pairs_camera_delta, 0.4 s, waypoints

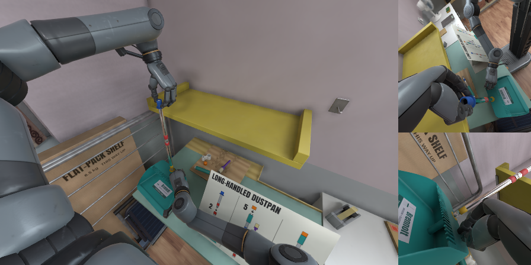R -105 239 733, 7 20 98, -44 -87 21, 0, tips 13 46 120, 24 52 125, 6 54 126, -13 47 121. L -150 -118 531, -32 65 69, -86 -51 8, 18, tips 16 -31 123, 25 -65 125, 6 -67 125, -14 -59 120. Head 29 38. Camera 1556, 0 -79 -61

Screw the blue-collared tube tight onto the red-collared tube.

R: position x=+1 y=+8 z=+8 rotation rx=-1.0 ry=+0.3 rz=-0.3 thumb thumb_x=+3 thumb_y=-1 thumb_z=+1 index index_x=+0 index_y=-7 index_z=-2 middle middle_x=+0 middle_y=-6 middle_z=-3 ring ring_x=+0 ring_y=+0 ring_z=+0 | L: position x=-3 y=+0 z=+4 rotation rx=+0.5 ry=+39.5 rz=+32.1 grip=-15 thumb thumb_x=+6 thumb_y=-37 thumb_z=-18 index index_x=-2 index_y=+25 index_z=-11 middle middle_x=+0 middle_y=+15 middle_z=-6 ring ring_x=+0 ring_y=+0 ring_z=+0
